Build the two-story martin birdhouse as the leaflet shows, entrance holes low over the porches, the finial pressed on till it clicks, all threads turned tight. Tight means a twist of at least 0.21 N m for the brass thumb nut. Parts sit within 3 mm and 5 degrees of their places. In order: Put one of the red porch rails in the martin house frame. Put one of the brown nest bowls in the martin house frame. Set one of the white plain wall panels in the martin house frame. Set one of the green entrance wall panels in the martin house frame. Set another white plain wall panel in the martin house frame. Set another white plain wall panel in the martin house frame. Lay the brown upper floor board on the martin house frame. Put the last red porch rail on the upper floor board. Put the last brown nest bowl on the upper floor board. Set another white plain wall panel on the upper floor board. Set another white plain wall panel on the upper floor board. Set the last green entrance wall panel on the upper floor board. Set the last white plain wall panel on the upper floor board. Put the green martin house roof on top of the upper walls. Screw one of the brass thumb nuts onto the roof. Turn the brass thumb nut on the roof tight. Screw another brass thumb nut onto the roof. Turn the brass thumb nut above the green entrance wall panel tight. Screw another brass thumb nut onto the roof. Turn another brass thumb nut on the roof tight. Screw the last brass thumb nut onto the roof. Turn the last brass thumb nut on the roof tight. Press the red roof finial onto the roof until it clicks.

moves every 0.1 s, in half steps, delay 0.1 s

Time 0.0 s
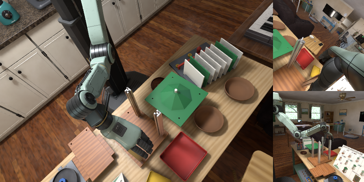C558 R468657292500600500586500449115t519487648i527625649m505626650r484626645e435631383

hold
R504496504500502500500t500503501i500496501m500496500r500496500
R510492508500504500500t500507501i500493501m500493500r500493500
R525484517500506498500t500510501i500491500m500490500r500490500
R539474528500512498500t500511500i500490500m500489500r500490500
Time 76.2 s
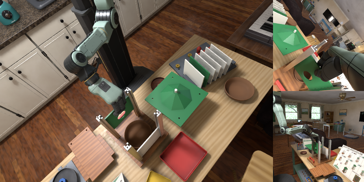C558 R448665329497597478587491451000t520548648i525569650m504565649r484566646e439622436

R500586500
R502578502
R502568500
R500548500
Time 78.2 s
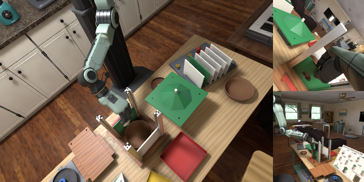C558 R448685329497597477587491451011t520542648i526573650m504571649r484572646e439622436

R500414500t500498501
R500408500
R500404500
R500406500r500499499
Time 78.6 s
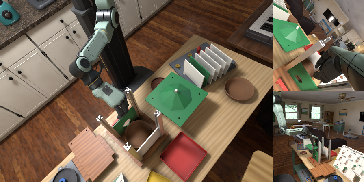C558 R448663329497597477587491451013t520540649i527572650m505572650r484573646e439622436

R500418498
R502434498
R516452497502496500500
R534466496502492500500
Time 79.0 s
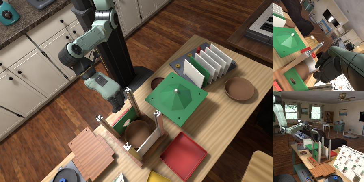C558 R450648329497597477587491452013t520540649i527572650m505572650r484572645e439620433

R560476497502488500500
R586480500502484498500
R608484507502480498500
R621488513502478498500
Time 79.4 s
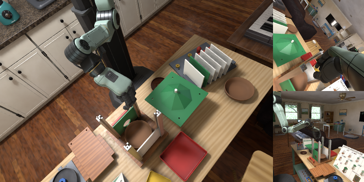C558 R468644330500598478592492462013t520540649i527572650m505572650r484572645e443619429

R625496522502476500500
R621502531504476500500
R620510537504478498500
R618514541504478498500
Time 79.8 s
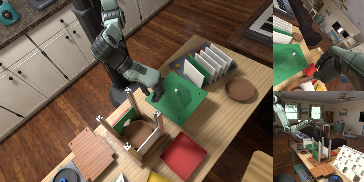C558 R495644336503598481597493479013t520540649i527572650m505572650r484572645e451619428

R616520547506478498500
R614522549508478498500
R612526553508478500500
R611528557506478500500
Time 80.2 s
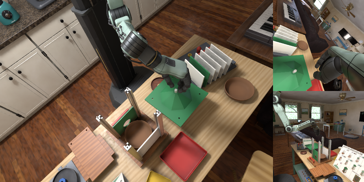C558 R520649347505599487600494495013t520540649i527572650m505572650r484572645e459618428

R607530561506478500500
R603530565508480500500
R601532570508480500500
R597534574506480500500
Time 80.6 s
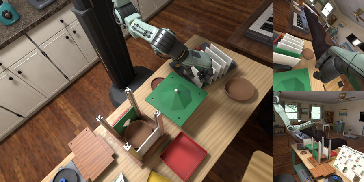C558 R543656362505600493599495511013t520540649i527572650m505572650r484572645e468617430

R594534578506480502500
R590534582506480502500
R586534586506480502500
R582536590506480502500
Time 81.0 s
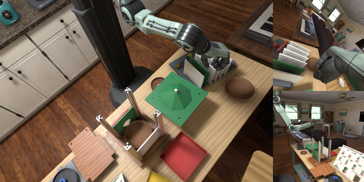C558 R563663380503600498597497526013t520540649i527572650m505572650r484572645e476616432

R576538593506480502500
R570540597508482502500
R564542599506482502500
R558542598506482504500
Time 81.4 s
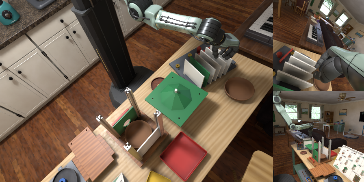C558 R577671399501600503593498538013t520540649i527572650m505572650r484572645e483614434

R548540588506484502500
R537532572504488502500
R522524549502492502500
R511514530502496500500
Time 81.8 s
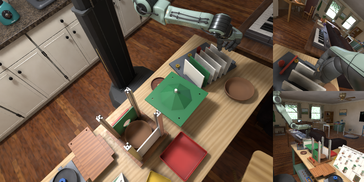C558 R587679418497600506587500549013t520540649i527572650m505572650r484572645e492611439

R505506514502498498500
hold
hold
hold
hold
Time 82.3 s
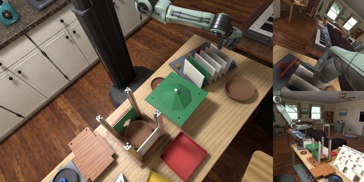C558 R588680420497600506587499549013t520540649i527572650m505572650r484572645e492611439

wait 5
R498506500
R498514498
R498526498
R498532498
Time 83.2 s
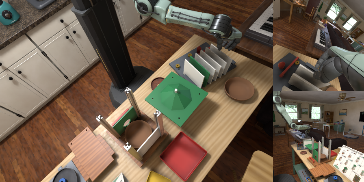C558 R588682419497600506587499549013t520540649i527572650m505572650r484572645e492611439

R500532500
R502530502
R502524502
R500516502
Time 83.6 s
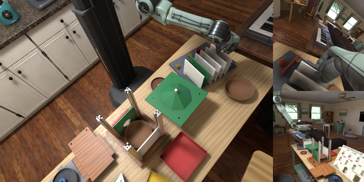C558 R588688419497600507587499549013t520540649i527572650m505572650r484572645e494610438

R500508500
R500502500
hold
hold
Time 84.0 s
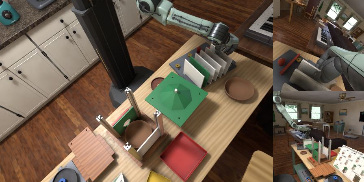C558 R588691419497600506587499549013t520540649i527572650m505572650r484572645e494610438

Rt500509499i500495500m500493499r500495501
hold
Ri500494499m500493498r500495500
Rt500505499i500493498m500493497
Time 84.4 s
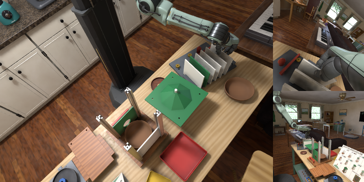C558 R588691420497600506587499549003t520545649i527568650m505567650r484568646e494610438

Rt501508498i500490497m500491496r500498499
Rt501512497i500490497m500491496r500498499
Rt501516495i500490496m501491495r500499500
Rt502519493m501490494
Rt501521493m502490495
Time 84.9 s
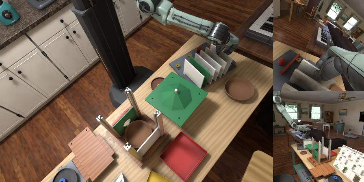C558 R588691420497600506587499549001t520544649i528564649m505564648r484566645e494610438

hold
hold
R500488500
R500474500
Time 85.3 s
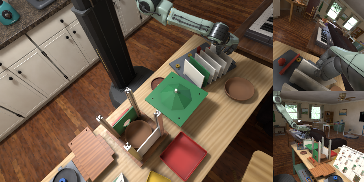C558 R588690419497600506587499549000t520545649i528565649m507565649r484566646e494610438

R500456500
R500444500502502500500
R504442492502506498500
R507446480504510494500
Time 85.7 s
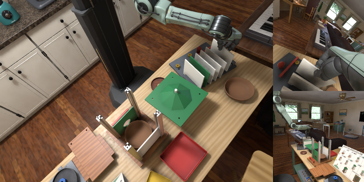C558 R588680419498600507588498548000t520545649i528565650m507564649r484566645e492611439

R510440458507522486500
R511430433509536480500
R504424416507546476500
R496422406503552476500
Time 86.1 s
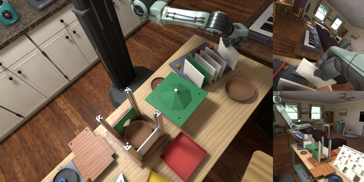C558 R591663405515598510596483524000t520545649i528565650m507564649r484566645e485614438

R480428403501556482500
R466432403499556486500
R452436404498556492500
R438440407496556498500
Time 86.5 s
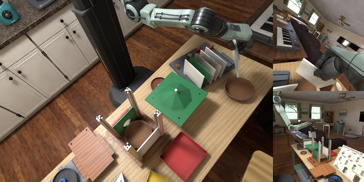C558 R585648384528596501595472483000t520545649i528565650m507564649r484566645e476618439

R428444413498556504500
R420448417498556506500
R415452424500556508500
R411452428502556510500
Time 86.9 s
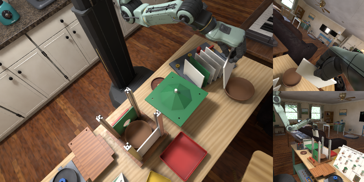C558 R567636365524597491580475445000t520545649i528565650m507564649r484566645e471620440

R407452430502556510500
R403452434504556510500
R399454440506556510500
R395454445506556510500
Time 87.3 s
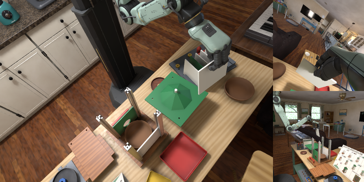C558 R546626351514598487551482416000t520545649i528565650m507564649r484566645e471619437

R392454449508558510500
R390454453508558508500
R388458455508558506500
R386460459508560506500
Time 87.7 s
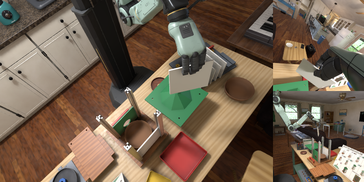C558 R524617341506599489517488402000t520545649i528565650m507564649r484566645e471617432

R384464463508562504500
R384470465508562502500
R388478467506562498500
R395486469504560498500
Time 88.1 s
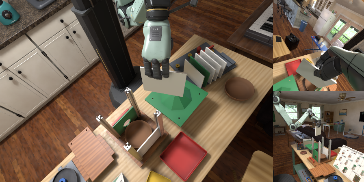C558 R496610332503600493465495406000t520545649i528565650m507564649r484566645e471613421

R409494474502552498500
R427498479500542498500
R449500486498528500500
R470500493500516502500
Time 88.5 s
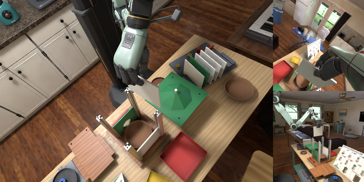C558 R481609328504600493439497421000t520545649i528565650m507564649r484566645e468611417

R488500499500508502500
hold
hold
hold
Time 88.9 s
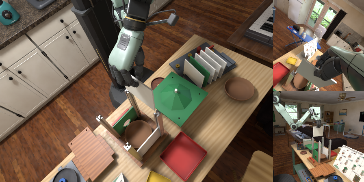C558 R478609327503600492435496424000t520545649i528565650m507564649r484566645e468611416

R500500500
hold
R500500500
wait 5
R500504500502500500500
R500510500504500498500
R500516498504500496500
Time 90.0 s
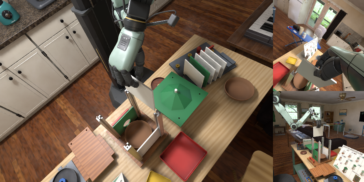C558 R478610327503600493435497424000t520545649i528565650m507564649r484566645e467611416

R498520498506500496500
R498520498
R500516498502500498500
R500514500
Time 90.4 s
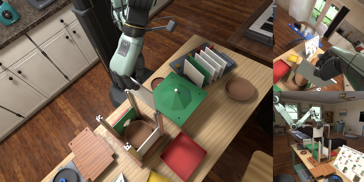C558 R478613327505600497435501424000t520545649i528565650m507564649r484566645e466611416

R500514502
R500514500
R500510500
R500506500
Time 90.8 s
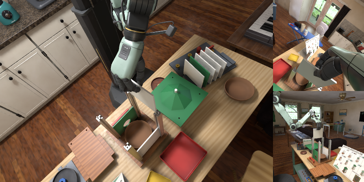C558 R478617327506600497435501424000t520545649i528565650m507564649r484566645e466612418

hold
hold
hold
hold
R500510500
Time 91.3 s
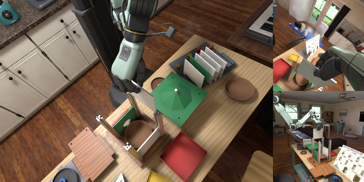C558 R478618327506600497435501424000t520545649i528565650m507564649r484566645e466612418

R500526500
R500548502
R500566500
R500580500
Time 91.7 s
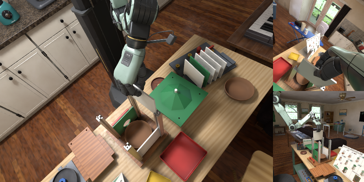C558 R478625327506600497435502424000t520545649i528565650m507564649r484566645e464614421

R500584500
R500586500
R500588502
R500588500
